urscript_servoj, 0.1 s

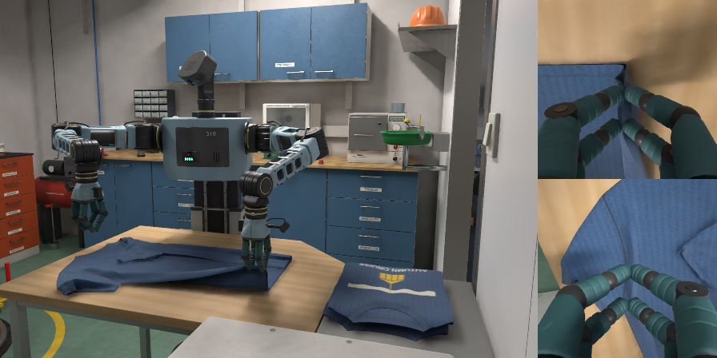R joints 95 51 -98 97 -88 85 67, 499 -235 148, 0 0 -100, -93 35 0, 0, tips 19 -4 130, 19 9 131, -19 7 130, -19 -6 130. L joints 92 42 -109 76 -84 73 22, 556 267 74, 0 0 -100, 98 -19 0, 0, tips 19 5 130, 19 -10 130, -19 -13 130, -19 3 130. Torso joints 714. Base. Camera 1689 450 493, -98 -13 -16, -13 99 0
servoj([1.6526, 0.8958, -1.7095, 1.7016, -1.5354, 1.4908, 1.1638]) # right
rq_move(255) # right
set_thumb([0.019, -0.004, 0.130]) # right
set_index([0.019, 0.009, 0.131]) # right
set_middle([-0.019, 0.007, 0.130]) # right
set_ring([-0.019, -0.006, 0.130]) # right
servoj([1.6120, 0.7391, -1.9082, 1.3324, -1.4686, 1.2722, 0.3870]) # left
rq_move(255) # left
set_thumb([0.019, 0.005, 0.130]) # left
set_index([0.019, -0.010, 0.130]) # left
set_middle([-0.019, -0.013, 0.130]) # left
set_ring([-0.019, 0.003, 0.130]) # left
set_torso([0.714])
set_base([0.000, 0.000, 0.0000])

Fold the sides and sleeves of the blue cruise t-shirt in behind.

servoj([1.6539, 0.8979, -1.7094, 1.7064, -1.5365, 1.4913, 1.1666]) # right
set_thumb([0.019, -0.003, 0.130]) # right
set_index([0.019, 0.006, 0.129]) # right
set_middle([-0.019, 0.004, 0.129]) # right
set_ring([-0.019, -0.003, 0.129]) # right
servoj([1.6187, 0.7696, -1.9117, 1.3806, -1.4755, 1.2727, 0.4036]) # left
set_thumb([0.018, -0.006, 0.125]) # left
set_index([0.019, 0.007, 0.122]) # left
set_middle([-0.019, 0.004, 0.122]) # left
set_ring([-0.019, -0.014, 0.120]) # left
set_base([0.005, 0.000, -0.0002])
